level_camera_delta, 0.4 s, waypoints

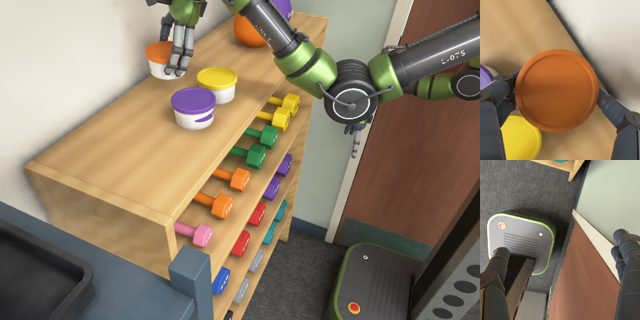R 464 868 1103, -2 100 0, 10 0 99, 126, tips 0 -75 146, 12 74 147, -12 74 147. L -146 338 717, -38 92 -3, -39 -13 91, 76, tips 0 45 146, 12 -48 147, -12 -48 147. Camera 1672, 2 66 75, 100 -2 0

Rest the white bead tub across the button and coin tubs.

R500500500500500500500 L571473444500484500485t500493500i500509500m500509500
